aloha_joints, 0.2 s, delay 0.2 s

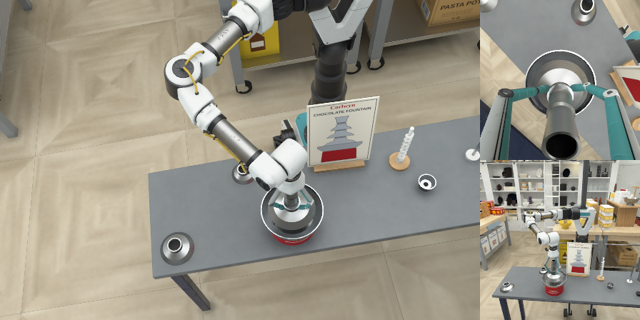R joints 97 58 -108 92 -87 78 106, 528 -300 179, 0 0 -100, -28 96 0, 49, tips 0 -30 199, 27 16 199, -27 16 199. Torso joints 421. Base. Camera 1087 -431 1519, -49 1 -87, 21 97 -11
[1.697, 1.014, -1.881, 1.603, -1.520, 1.360, 1.858, 0.28, 0.000, -0.030, 0.199, 0.027, 0.016, 0.199, -0.027, 0.016, 0.199, 0.421, 0.000, 0.000, 0.000]

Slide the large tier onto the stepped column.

[1.670, 1.011, -1.885, 1.600, -1.535, 1.332, 1.859, 0.20, 0.000, -0.013, 0.195, 0.004, 0.004, 0.193, -0.005, 0.005, 0.192, 0.421, 0.000, 0.000, 0.000]
